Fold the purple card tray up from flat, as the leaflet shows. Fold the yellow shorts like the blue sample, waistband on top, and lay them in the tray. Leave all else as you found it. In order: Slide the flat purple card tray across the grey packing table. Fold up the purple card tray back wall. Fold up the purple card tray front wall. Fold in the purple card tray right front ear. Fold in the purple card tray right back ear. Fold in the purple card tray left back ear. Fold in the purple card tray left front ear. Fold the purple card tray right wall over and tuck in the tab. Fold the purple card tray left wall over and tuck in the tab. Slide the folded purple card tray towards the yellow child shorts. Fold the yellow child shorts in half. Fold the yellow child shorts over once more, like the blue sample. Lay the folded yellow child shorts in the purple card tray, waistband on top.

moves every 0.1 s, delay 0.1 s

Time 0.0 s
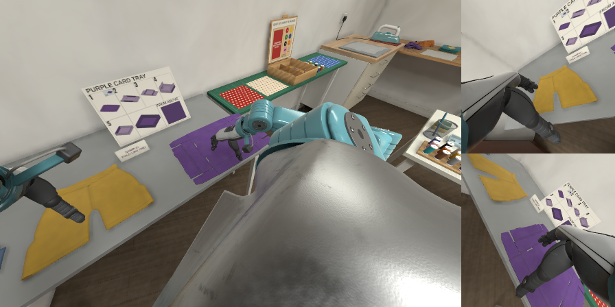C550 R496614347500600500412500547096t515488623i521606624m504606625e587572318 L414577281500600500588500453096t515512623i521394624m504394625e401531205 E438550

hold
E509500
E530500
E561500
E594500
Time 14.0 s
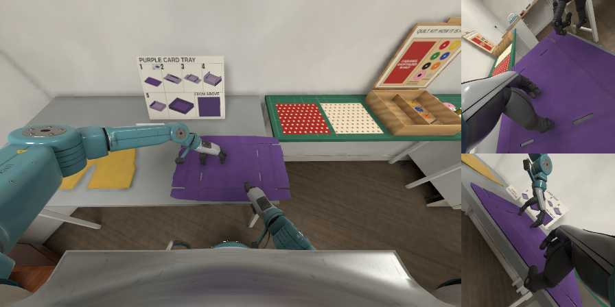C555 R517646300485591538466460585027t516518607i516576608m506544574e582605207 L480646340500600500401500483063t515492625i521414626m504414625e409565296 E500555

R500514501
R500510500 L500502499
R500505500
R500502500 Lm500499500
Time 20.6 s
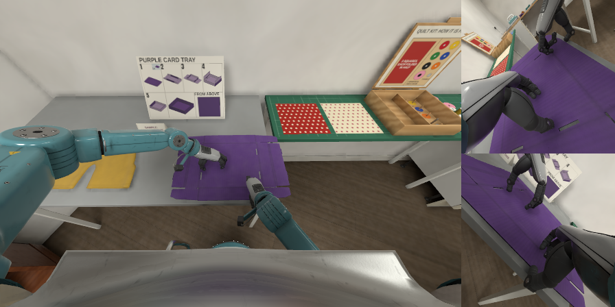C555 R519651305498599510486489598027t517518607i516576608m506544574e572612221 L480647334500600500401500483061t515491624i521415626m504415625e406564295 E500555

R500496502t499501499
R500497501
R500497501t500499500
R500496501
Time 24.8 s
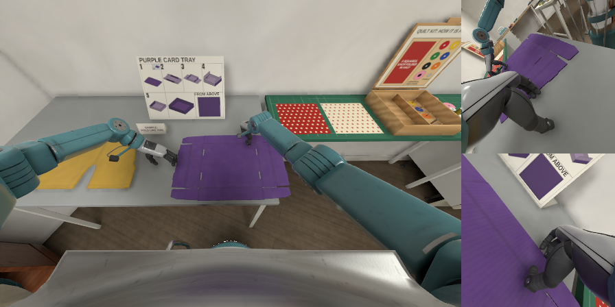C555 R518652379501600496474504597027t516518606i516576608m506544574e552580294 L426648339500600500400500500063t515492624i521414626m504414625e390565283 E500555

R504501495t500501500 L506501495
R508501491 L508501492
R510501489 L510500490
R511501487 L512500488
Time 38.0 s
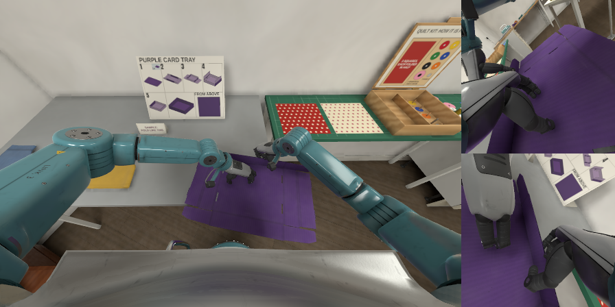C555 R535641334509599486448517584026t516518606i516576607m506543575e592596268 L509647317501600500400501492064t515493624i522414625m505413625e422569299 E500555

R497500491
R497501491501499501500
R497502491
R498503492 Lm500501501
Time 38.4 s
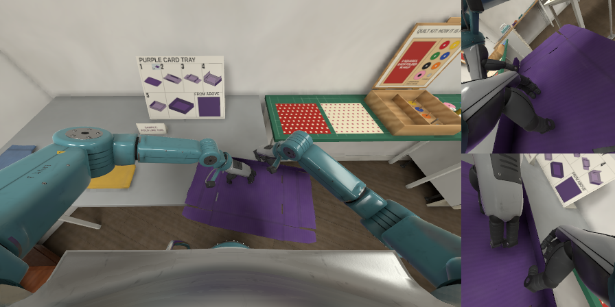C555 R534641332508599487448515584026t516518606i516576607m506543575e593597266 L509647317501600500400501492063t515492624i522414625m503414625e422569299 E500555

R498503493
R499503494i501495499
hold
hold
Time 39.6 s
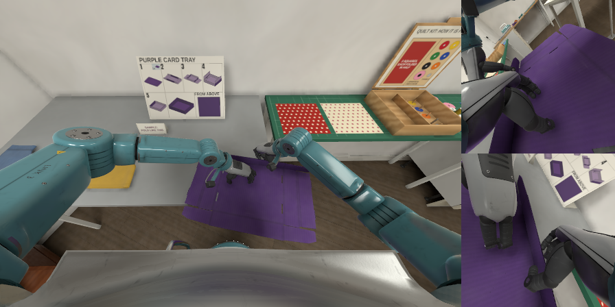C555 R535641335509599486448517584025t516518606i517573607m506543575e592596268 L509647318501600500400501491063t515492624i522414625m504414625e422569299 E500555

R501504509i500501501
R501503508 Lm501502500
Ri500501500
Ri500501500 Lm501502501
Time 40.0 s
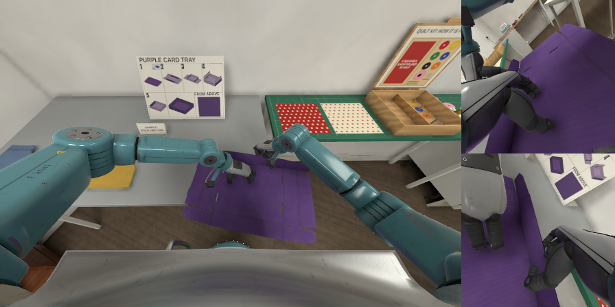C555 R535642339510598484448518583026t516518606i516574608m506543575e590596271 L509647318501600500400501491063t515492624i522414625m504414625e422569299 E500555

hold
hold
R500500497
R500499494
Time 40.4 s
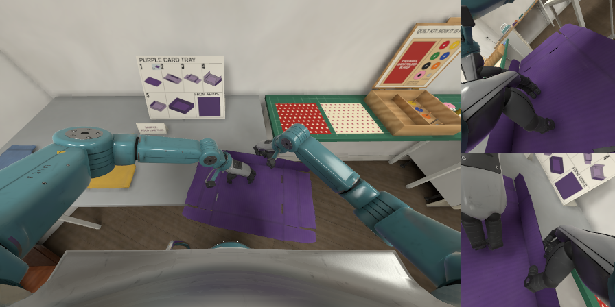C555 R535642339510598484448518583026t516518606i516576608m506543575e590595271 L509647318501600500400501491063t515492624i522414625m505414625e422569299 E500555

R499498491501500500500i500500499
R498498489 Lm500501500
R498499488501500501500
R498500488i501497499 Lm499501500
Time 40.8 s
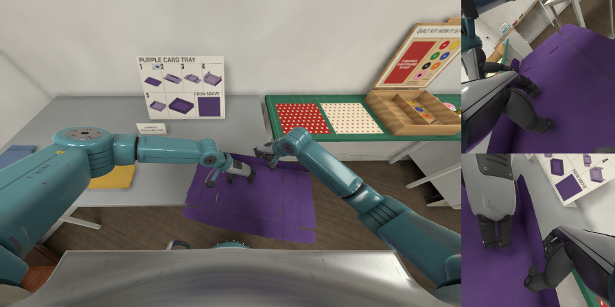C555 R535641335510598486448517584028t516518606i516578608m506543575e591596269 L509647318501600500400501491063t515492624i522414625m505414625e422569299 E500555

R497501489501500501500 Lt495496500
R497503489501499501500i501495499
R497504489501499501500i501494499
R498504490
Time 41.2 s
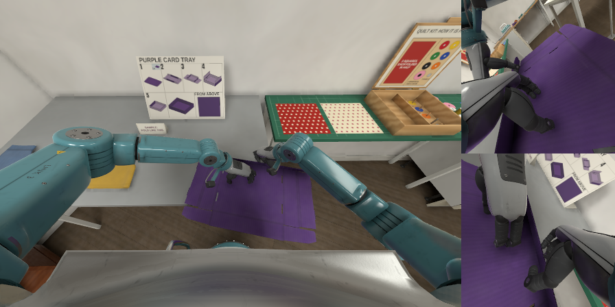C555 R534642330508599488448515584028t516518606i516579608m506543575e593597265 L509647318501600500400501491063t515492624i522414625m504414625e422569299 E500555

R498505491i501493498 Lt496496500
R498505492i501492498
R498505493
R499505494i501493499
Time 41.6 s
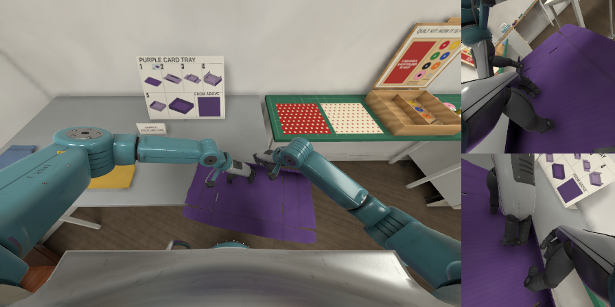C555 R534643328508599488448514584027t516518606i516577607m506543575e594598263 L509647318501600500400501492063t515492625i522414625m504414625e422569299 E500555

R499505495500500500500
hold
R500504496499499500500
Ri501495500
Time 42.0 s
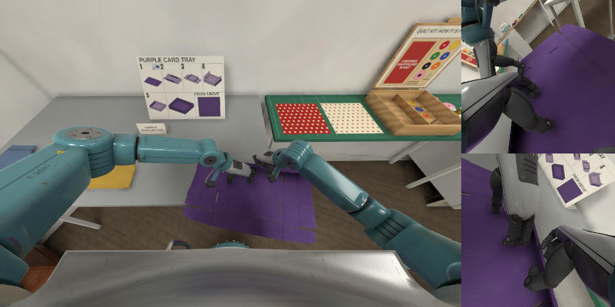C555 R533643327507599489448513585026t516518606i516576607m506543575e594599261 L509647318501600500400501492063t515492625i522414625m504414625e422569299 E500555

hold
Lm500501501
Ri501494500 Lt497497500
R500503499
R500501501
R501499504
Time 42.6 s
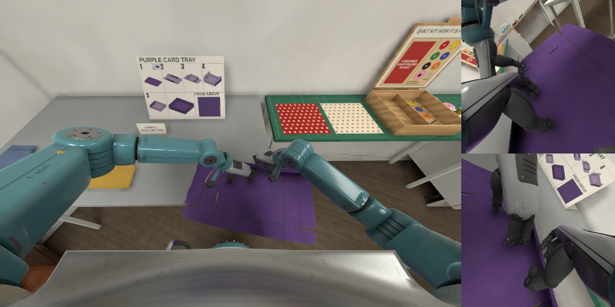C555 R533643327507599489448513584026t516518606i516575608m506543575e594598262 L509647318501600500400501492063t515492625i522414625m504414625e422569299 E500555

R502498508
R502497511498500499500i500497500
R502498512i500499500
R503499513498500499500i500501500
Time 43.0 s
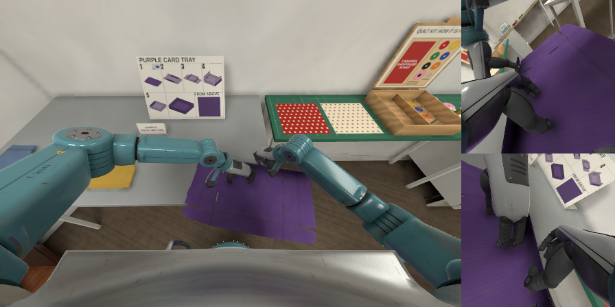C555 R534641331508599487448515584024t516518606i517571607m506543575e593597266 L509647318501600500400501491063t515492625i522414625m504414626e422569299 E500555

R503501513498500499500i500502501
R502502513i500503501 Lm500500501
R502503512499500499500 Lm500499500
R502503511499500499500i500502500 Lm500499500
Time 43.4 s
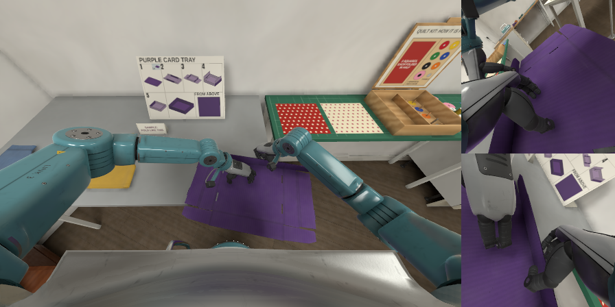C555 R535642336509598485448517584025t516518606i517574608m506543575e591596269 L509647318501600500400501491063t515492625i522414625m504414626e422569299 E500555

R501503510499500499500 Lm500499500
R501502508498500499500i499501500 Lt497497499m500501500
R501502506498500499500 Lm500501500
R500502504499500499500 Lt497498499
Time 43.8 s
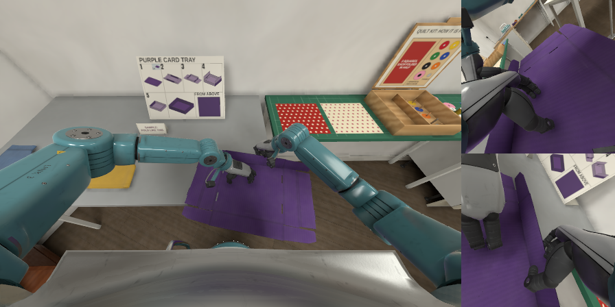C555 R536642339511598482448520583026t516518606i516575608m506543575e589595272 L509647318501600500400501491063t515492624i522414625m504414625e422569299 E500555

Lm500500501
hold
Rm500501500 Lt497497501
hold
hold
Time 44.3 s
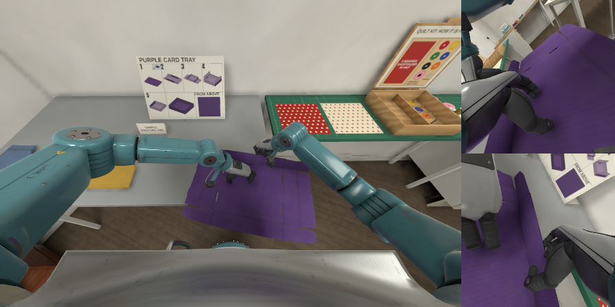C555 R536643340511598482449521583027t516518606i516576608m506544574e588595273 L509647318501600500400501491063t515492624i522414625m504414625e422569299 E500555

R501501501
Lt497498500
Rm500499500
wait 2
R501501505498500499500
R501501509497500498500
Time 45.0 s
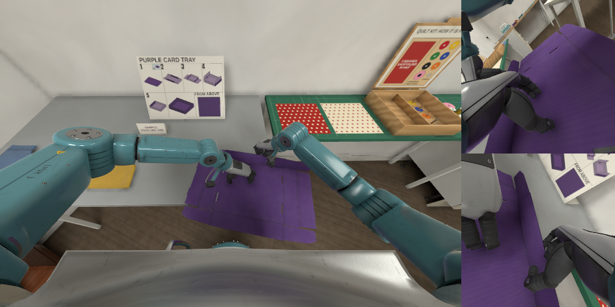C555 R536643340511598482449521583026t516518606i516576608m506543574e588595274 L509647318501600500400501491063t515492624i522414625m504414625e422569299 E500555

R501500510496500498500
R501499510496499498500
R503498510497500498500 Lt497499500
R504497510498500498500 Lm499500500
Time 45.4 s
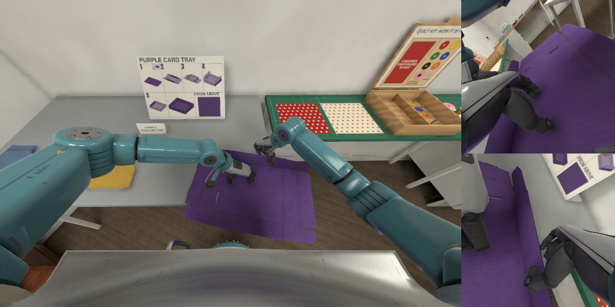C555 R537643343514596477449527582026t516518606i516576608m506543574e586593277 L509647318501600500400501491063t515492624i522414625m504414625e422569299 E500555

R504496510498500499500
R504495509498500499500
R505493506 Lt498499500
R506491502
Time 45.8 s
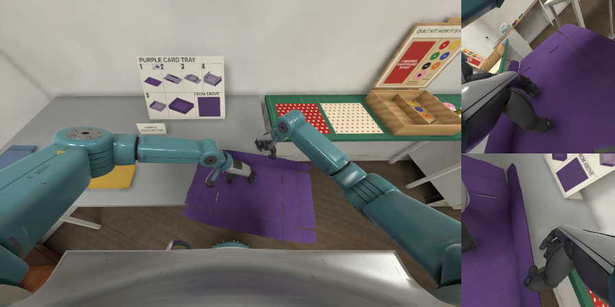C555 R538641347516595474450530581026t516518606i516576608m506543574e584591281 L509647318501600500400501492063t515492624i522414625m504414625e422569299 E500555

R506489500
R505489499 Lm500500501
R503493500
hold
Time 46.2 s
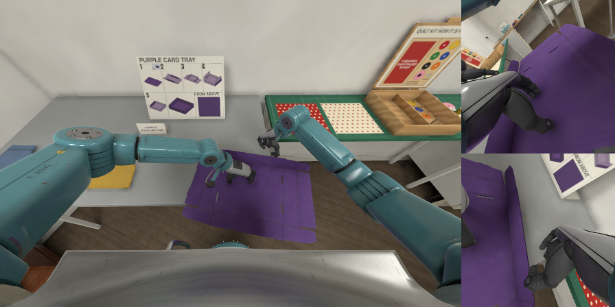C555 R541636347516595474450531581026t516518606i516576608m506543574e586589281 L509647318501600500400501492063t515492624i522414625m504414625e422569299 E500555

hold
Lt498499500
hold
Rt501499504i500503505m500500504 Lm500499500
Rt502492512i500513514m499503520
Rt500481517i501523516m498524542
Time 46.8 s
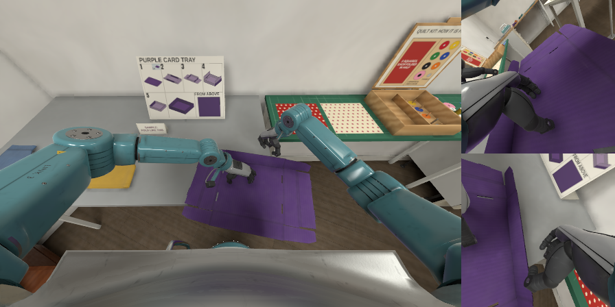C555 R541636347516595474450531581028t517517608i516578611m506543577e586589282 L509647318501600500400501492063t515492624i522414625m504414625e422569299 E500555

Rt496474513i503525510m498555545
Rt498479505i505515502m499553529 Lm500499501
Ri504504500m500537509
Rt501495499i503502500m500519500
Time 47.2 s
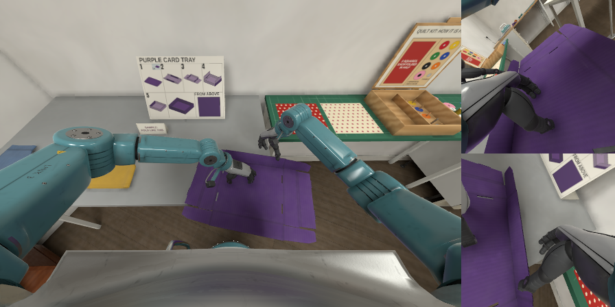C555 R541636347516595474450531581093t515491624i519604624m504594626e586589282 L509647318501600500400501492063t515492624i522414625m504414625e422569299 E500555

hold
Lt498500500
hold
R502499499t500507501i500497501m500497500
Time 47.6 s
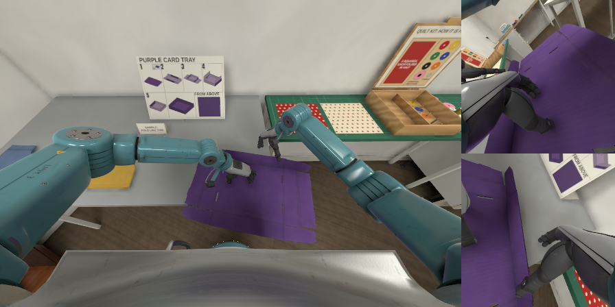C555 R541636347516595474450531581096t516488623i521606624m504606625e586589282 L509647318501600500400501492063t515492624i522414625m504414625e422569299 E500555

R509492488504499503500t500513501i500492501m500492500
R516484477508497505500t499516501i500489501m500488500e537502472
R521481470509496506500t499513500i500487500m500488500
R519482468509497507500t500506500i500488500m500488500
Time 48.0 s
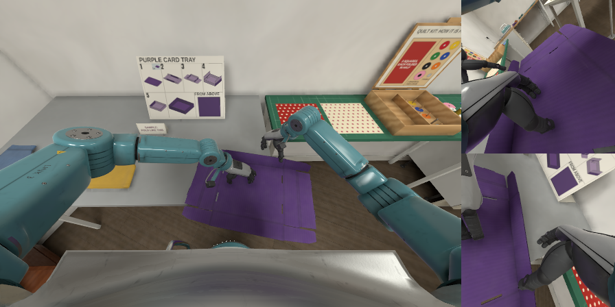C555 R544632342513597480447524581083t516500624i521598625m504599625e594590276 L509647318501600500400501492063t515492624i522414625m504414625e422569299 E500555

R508490462509498507500t500505500i500497500m500498500
R497498456510498507500t501514500i500492501m500495500
R492503453510499508500t500501500i500498500
R491503453510499508500t500504500i500496500m500497500
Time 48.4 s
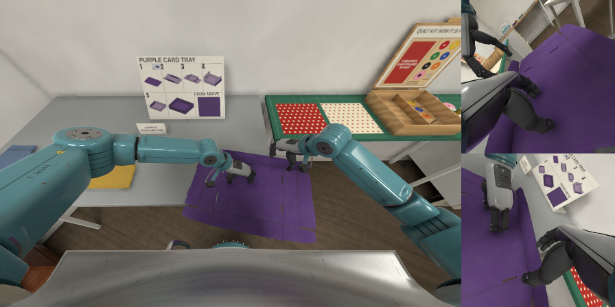C555 R548627327504600495443506582064t515510624i521588626m504590625e609590258 L509647318501600500400501492063t515492624i522414625m504414625e422569299 E500555

R490503453510499508500t499494500i500501500m500498500
R490504453510499508500i500501500 Lm499498500
R491504453510499508500t500496500
R491503453510499508500
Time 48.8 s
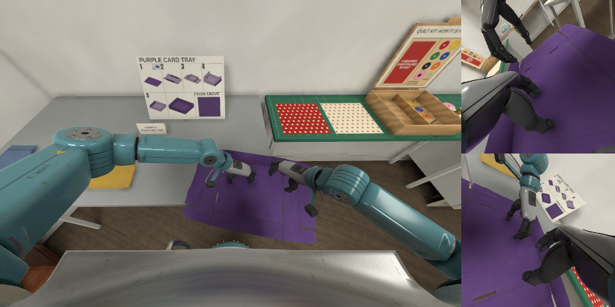C555 R543629304491599513442484580062t515509625i521586626m504586625e617586229 L509647318501600500400501492063t515492624i522414625m504414625e422569299 E500555

R490503453510499508500
R489505454510499507500
R481510461510499507500 Lt499500501
R471514469509499507500 Lm500498501
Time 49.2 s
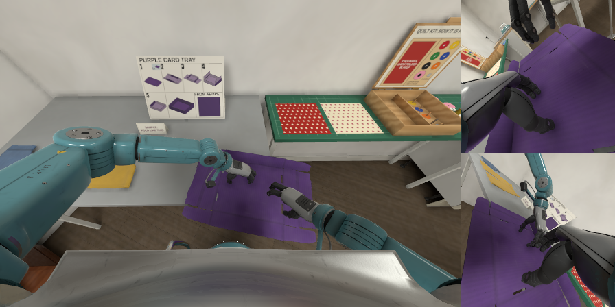C555 R538630286479594528444465575063t515508624i521586626m504586625e614582204 L509647318501600500400501492063t515492624i522414625m504414625e422569299 E500555

R466516474509500507500
R466516475509500507500 Lm500499501
R466515474509500507500
R468515476508500507500
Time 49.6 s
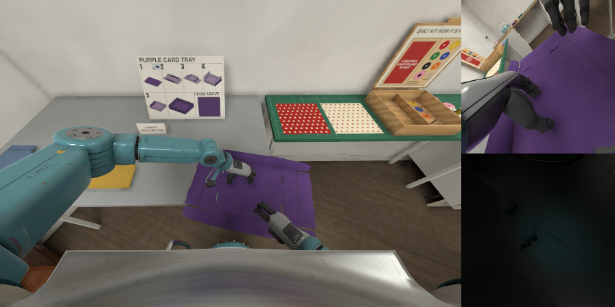C555 R525635276471587539448451570063t515508624i521586626m504586625e600586190 L509647318500600500400500492063t515492625i522414625m504414625e422569300 E500555

R479515486505500504500 Lt499501499
R492516497
R498516502
R499515502
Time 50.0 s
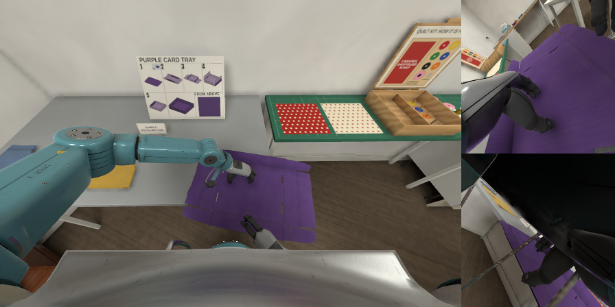C555 R516641270466582546451443565063t515508624i521586626m504586625e587587182 L509647318501600500400501492063t515492624i522414625m504414625e422569299 E500555

R498515502
R499515503
R499509506 Lm500499500
R500502508
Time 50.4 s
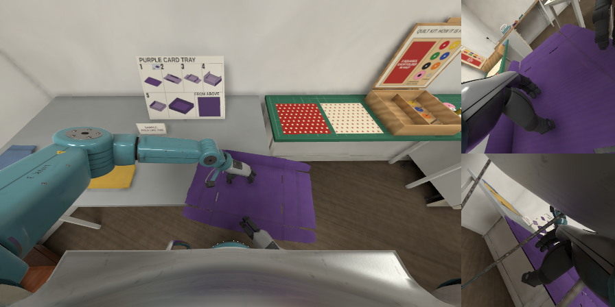C555 R515648271466582546451443566063t515508624i521586626m504586625e584590184 L509647318501600500400501492063t515493624i522414625m504414625e422569299 E500555

R500499509
R499499509
R499500509
R500500508 Lt498500501
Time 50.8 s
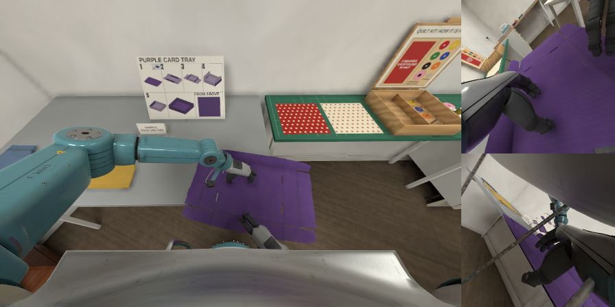C555 R515648274466582546451443566063t515508624i521586626m504586625e585592186 L509647318501600500400501492063t515492624i522414625m504414625e422569299 E500555

R500499505
hold
R500500501 Lm500500501
hold
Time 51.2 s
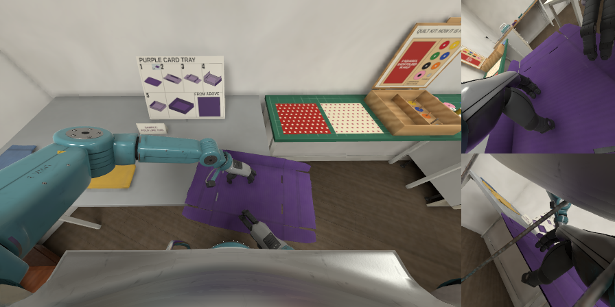C555 R515648276466582546451443566063t515508624i521586626m504586625e586593188 L509647318501600500400501492063t515492625i522414625m504414625e422569300 E500555

hold
R500499502 Lt498501500
R500496502
R499494502499500500500
R499492501498500499500t499501500
R499491502498500498500 Lt498501499
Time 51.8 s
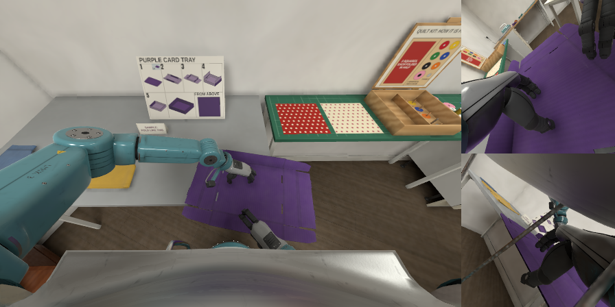C555 R515646276466583545451444566065t516506624i521586626m504586625e586593188 L509647318501600500400501492063t515492625i522414625m504414626e422569299 E500555

R499490502497500497500t499503500
R499489504496499497500t498504500
R500489505496499497500t498506500
R500489507496500497500t497507500
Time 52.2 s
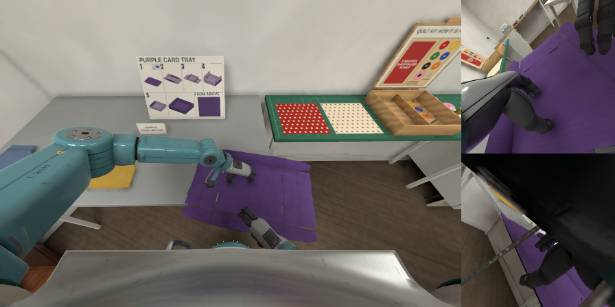C555 R514642277470586540448450569068t517503624i521586626m504586625e590593191 L509647318501600501400501491063t515492624i522414625m503414625e422569299 E500555

R500489508496500497500t497509500 Lt499501500m501500500
R500490509496500496500t496509500
R500493508496500497500t500501500
R500494508496500497500t501498500 Lt500501501
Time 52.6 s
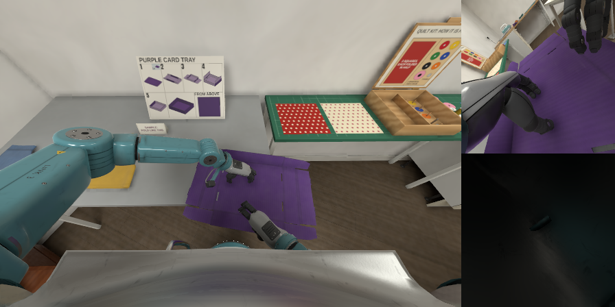C555 R514638279473589536446455572060t514511624i521586626m504586625e591595194 L509647318501600501400501491063t514492624i522414625m504414625e422569299 E500555

R501495509496500497500t501497500
R501495511496500497500 Lt501501501
R500496511496500497500
R500497511496500498500 Lt501502500
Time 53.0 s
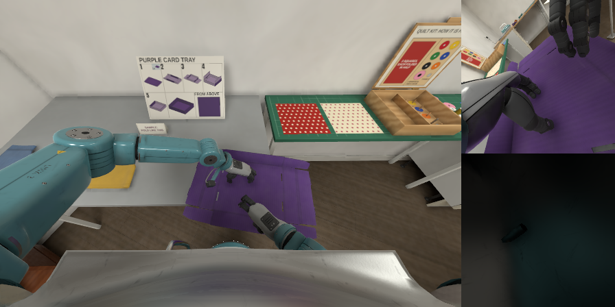C555 R515636284478593530444463574062t515509624i521586626m504586625e592599202 L509647318500600501400500492063t514492625i522414625m504414625e422569299 E500555

R501498510497500498500 Lt502502500
R501498509498500498500
R500499507498500498500 Lm500501500
R500500505498500499500 Lt502502500
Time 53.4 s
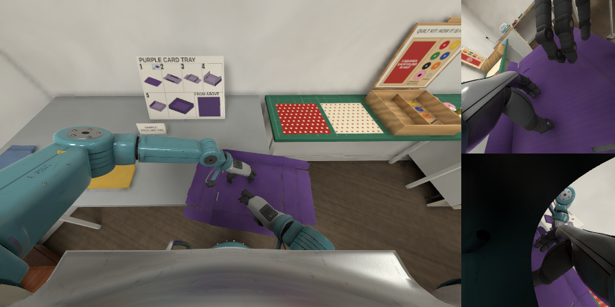C555 R515635287480594527444467576062t515509624i521586626m504586625e592601206 L509647318501600501400501492063t514492624i522414625m504414625e422569299 E500555

R500500504
R500500501
R500500497501500501500 Lt503503501
R499501493502500502500
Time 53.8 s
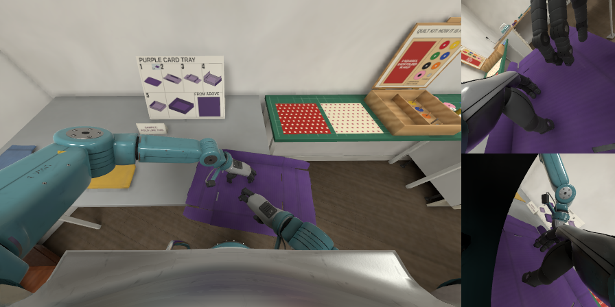C555 R515635287481595526443468576062t515509624i521586626m504586625e592602209 L509647318501600501400501492063t514492624i522414625m504414625e422569299 E500555

R499502490503500502500
R499503489504500502500 Lt503503500
R499504488504500503500
R499505489504500503500
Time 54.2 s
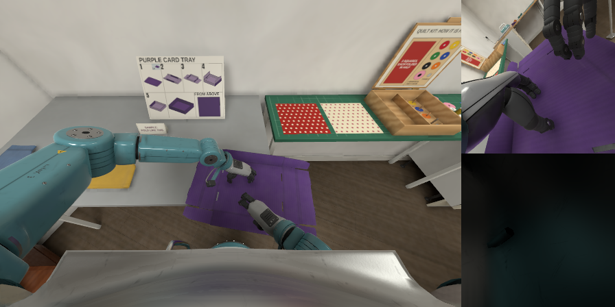C555 R515636283477593530444462574062t515509624i521586626m504586625e592599203 L509647318500600501400500492062t514492625i522414625m504414625e422569299 E500555

R499505490504500503500 Lt504503500
R499505492503500502500 Lm500499500
R499505494502500502500
R500503497
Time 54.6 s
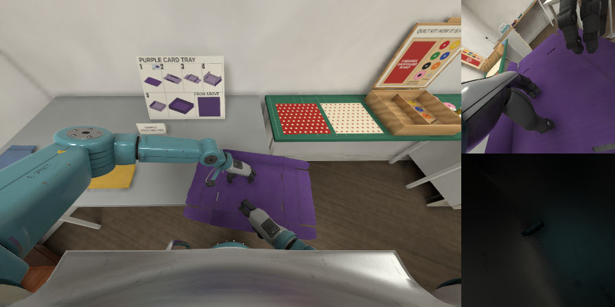C555 R515638280474590535446457572062t515508624i521586626m504586625e592596196 L509647318500600501400500492063t515492624i522414625m504414625e422569299 E500555

hold
Lt504504500
hold
Lm499499501
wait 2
R499499500 Lt505504500
hold
